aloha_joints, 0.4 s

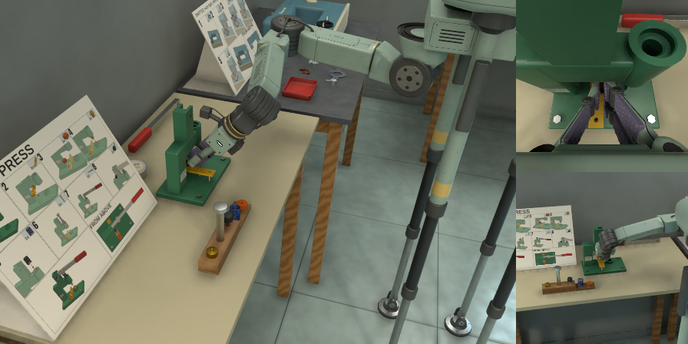R joints 14 95 -94 114 -129 93 102, 719 303 63, 67 -1 -74, -2 -100 0, 5. Torso joints 617. Base. Camera 299 1324 788, 20 -80 -57, -96 -27 4
[0.244, 1.652, -1.649, 1.995, -2.244, 1.622, 1.779, 0.04, 0.617, 0.000, 0.000, 0.000]

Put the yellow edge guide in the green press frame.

[0.241, 1.638, -1.668, 1.994, -2.264, 1.613, 1.789, 0.00, 0.617, 0.000, 0.000, 0.000]
